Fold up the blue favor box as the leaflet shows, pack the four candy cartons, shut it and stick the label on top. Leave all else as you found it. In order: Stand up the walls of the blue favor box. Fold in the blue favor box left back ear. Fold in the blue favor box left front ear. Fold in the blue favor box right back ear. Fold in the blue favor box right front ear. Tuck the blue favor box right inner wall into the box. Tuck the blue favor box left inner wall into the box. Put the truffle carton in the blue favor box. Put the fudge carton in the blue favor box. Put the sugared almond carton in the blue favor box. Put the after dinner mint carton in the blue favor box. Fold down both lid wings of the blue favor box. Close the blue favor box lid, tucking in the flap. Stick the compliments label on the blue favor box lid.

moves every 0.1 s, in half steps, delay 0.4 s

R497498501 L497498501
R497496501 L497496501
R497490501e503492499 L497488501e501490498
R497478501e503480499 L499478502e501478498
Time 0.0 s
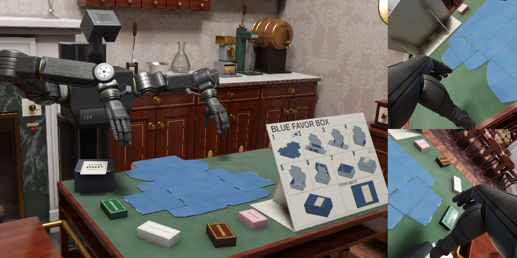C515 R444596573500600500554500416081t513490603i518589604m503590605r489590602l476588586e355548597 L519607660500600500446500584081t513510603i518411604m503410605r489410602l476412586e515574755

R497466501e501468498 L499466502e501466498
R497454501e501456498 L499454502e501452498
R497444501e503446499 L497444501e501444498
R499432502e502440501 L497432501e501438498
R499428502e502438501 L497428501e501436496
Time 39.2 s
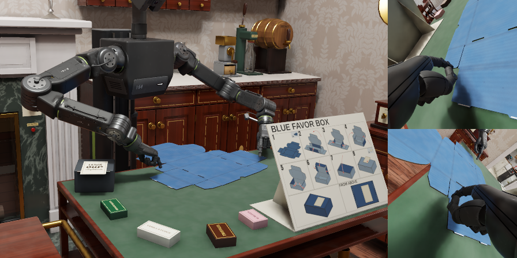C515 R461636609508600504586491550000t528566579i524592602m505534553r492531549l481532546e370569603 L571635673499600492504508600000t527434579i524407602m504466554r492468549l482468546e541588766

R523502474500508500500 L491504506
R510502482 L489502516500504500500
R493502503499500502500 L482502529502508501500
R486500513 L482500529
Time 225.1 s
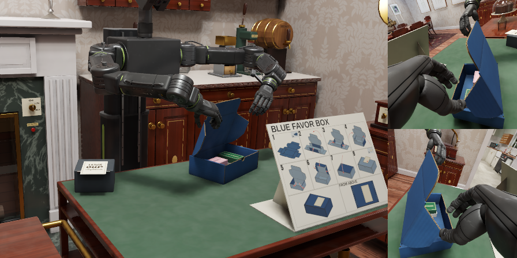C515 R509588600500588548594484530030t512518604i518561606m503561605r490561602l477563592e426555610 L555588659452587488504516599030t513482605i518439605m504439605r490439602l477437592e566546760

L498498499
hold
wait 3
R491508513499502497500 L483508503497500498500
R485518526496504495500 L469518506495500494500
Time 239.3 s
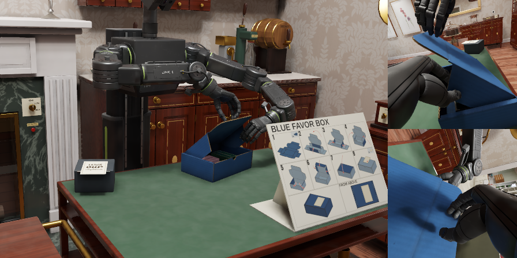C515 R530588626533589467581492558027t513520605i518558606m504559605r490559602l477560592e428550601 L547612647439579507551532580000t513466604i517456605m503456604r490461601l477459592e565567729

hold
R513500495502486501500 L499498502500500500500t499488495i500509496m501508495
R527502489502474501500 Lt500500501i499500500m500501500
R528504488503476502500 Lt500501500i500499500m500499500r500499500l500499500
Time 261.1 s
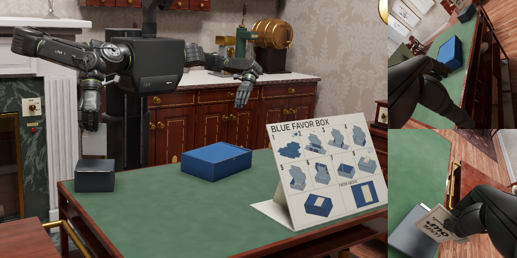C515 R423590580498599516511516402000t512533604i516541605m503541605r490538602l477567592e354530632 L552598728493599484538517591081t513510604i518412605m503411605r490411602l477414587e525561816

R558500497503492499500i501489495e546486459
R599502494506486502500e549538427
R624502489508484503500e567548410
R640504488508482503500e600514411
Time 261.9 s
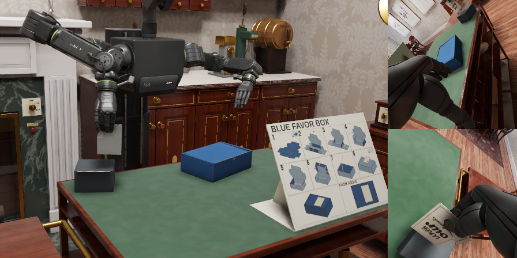C515 R437591579495598518518519403000t512533604i515541605m503541605r490538602l477567592e367517624 L552598728493599484538517591081t513510604i518412605m503411605r490411602l477414587e525561816

R661506502510478502500
R654504520512476501500
R647504544512474501500e625516485
R632502572512472501500e603520491
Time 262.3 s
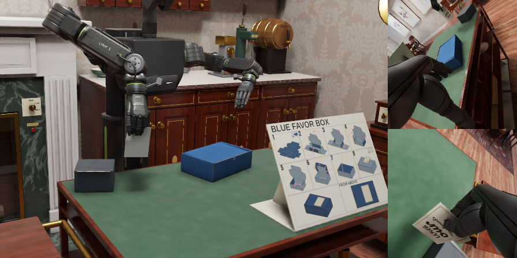C515 R461591577490597523527525407000t512533604i515541605m503541605r490538602l477567592e390512612 L552598728493599484538517591081t513510604i518412605m503411605r490411602l477414587e525561816

R615500597512470504500e592516498
R601498614512470504500e577522498
R591498624514470505500e564548488
R577498617512472504500e550570481
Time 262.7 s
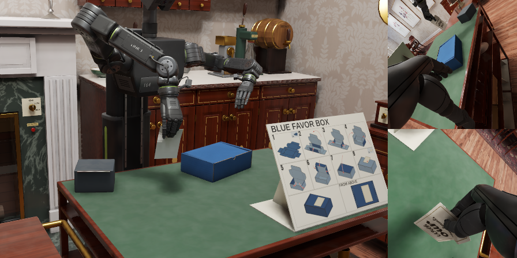C515 R485592580485595528538532413000t512533603i515541605m503541605r490538602l477567592e414511608 L552598728493599484538517591081t513510604i518412605m503411605r490411602l477414587e525561816

R551496581e531562483
R524496543504490501500
R505496513503496499500
R498498503
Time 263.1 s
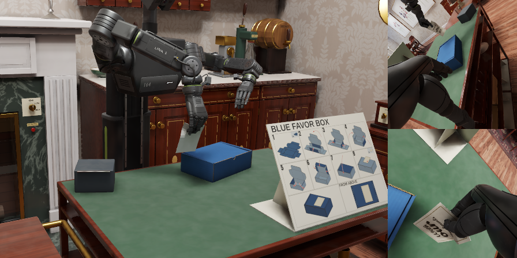C515 R502592598477592531550539423000t512533603i515541605m503541605r490538602l477567592e427515607 L552598728493599484538517591081t513510604i518412605m503411605r490411602l477414587e525561816

hold
hold
hold
hold
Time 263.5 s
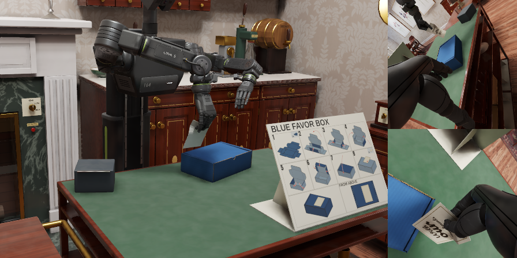C515 R507592605474591532555541427000t512533603i515541605m503541605r490538602l477567592e431522605 L552598728493598484538517591081t513510604i518412605m503411605r490411602l477414587e525561816

R496498499
hold
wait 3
R496496499
R496484495498500499500
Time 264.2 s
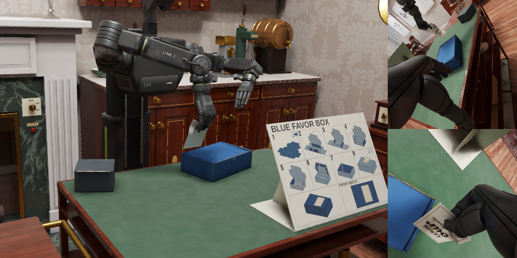C515 R506592605474591533555541427000t512533603i515541605m503541605r490538602l477567592e431523605 L552598728493598484538517591081t513510604i518412605m503411605r490411602l477414587e525561816

R495464487497498498500e491476506
R486442471495498494500e476460510
R456426430491500492500e443454509
R410418384486508488500e401456506
R360412344482514487500e358464508
R317414329479520485500t501513495e329474518
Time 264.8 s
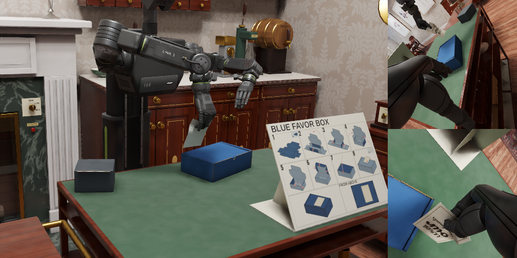C515 R506590605475591532555541427000t512533603i515541605m503541605r490538602l477567592e430522605 L552598728493598484538517591081t513510604i518412605m503411605r490411602l477414587e525561816

R288422336476522486500e314490529
R278442360474522485500e312512540
R283468391473518486500e319538547
R308502423471512485500e331568551
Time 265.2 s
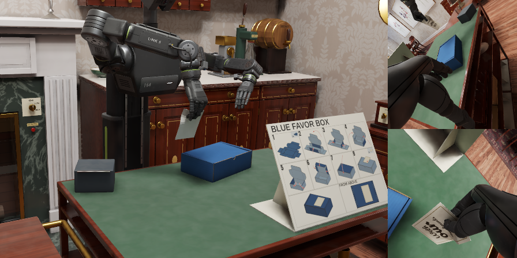C515 R496578590481594527555533423000t512533603i515541605m503541605r490538602l477567592e417515606 L552599728493598484538517591081t513510604i518412605m503411605r490411602l477414587e525561816

R347534454469504486500e353598547
R394564480469496486500e381626539
R451584505471486485500e415634528
R495580518476480488500e452642513
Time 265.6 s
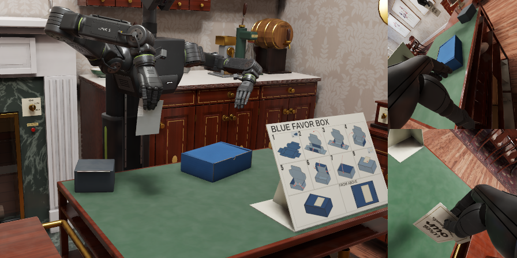C515 R463568566492598515548518414000t512533604i515541605m503541605r490538602l477567592e387515612 L552598728493598484538517591081t513510604i518412605m503411605r490411602l477414587e525561816

R538570529479474488500e484650501 Le500500500
R576562541480468486500e513656492
R608550551481460485500e539644483
R627534559481458485500e556626478
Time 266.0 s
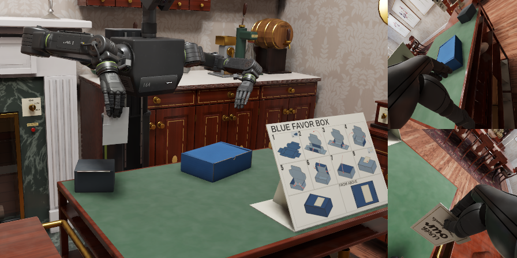C515 R443575559501600499548499412000t512533604i515541605m503541605r490538602l477567592e366532619 L552598728493598484538517591081t513510604i518412605m503411605r490411602l477414587e525561816

R629516560485458487500e566598475
R614502557487464486500e565572477
R592496549492470490500e554550482
R564492534494480491500e538532487
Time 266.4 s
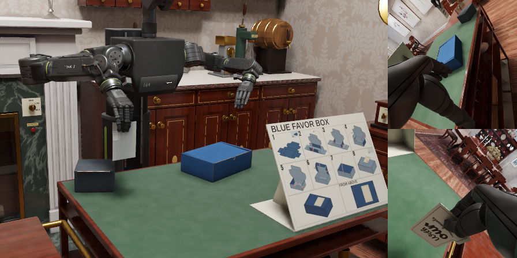C515 R451586564509599489561486422000t512533604i515541605m503541605r490538602l477567592e365556618 L552598728493599484538517591081t513510604i518412605m503411605r490411602l477414587e525561816

R536494522496488495500e525518493
R516496511e509508497
hold
hold
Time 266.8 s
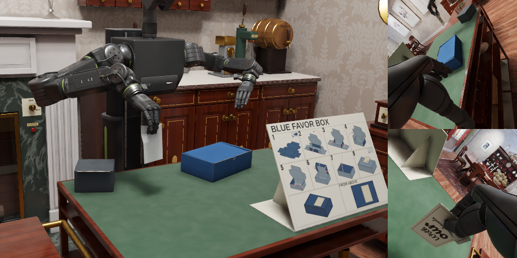C515 R471588572518597485574477437000t512533604i515541605m503541605r490538602l477567592e375569615 L552598728493599484538517591081t513510604i518412605m503411605r490411602l477414587e525561816

hold
R502500504
R518500520503502502500
R540502540507502507500
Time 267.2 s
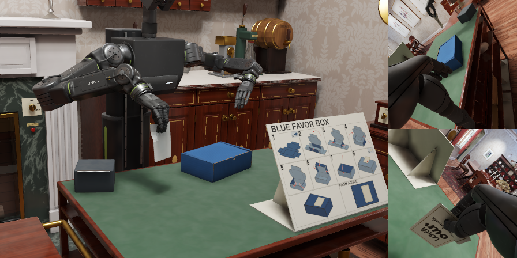C515 R476587575520597484577474442000t512533604i515541605m503541605r490538602l477567592e378571614 L552598728493599484538517591081t513510604i518412605m503411605r490411602l477414587e525561816

R568504567511504512500e581524471
R589506586513504516500e605508461
R600506598515504517500e618486456
R605504605516504519500e623448449
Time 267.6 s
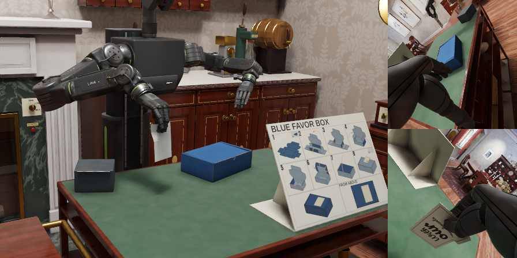C515 R476587576520597484577474441000t512533604i515541605m503541605r490538602l477567592e379572614 L552598728493599484538517591081t513510604i518412605m503411605r490411602l477414587e525561816

R603504608520504524500e625400446
R599506610526504530500e634366451
R591506612531504536500e644352468
R583508611536504542500e649360489
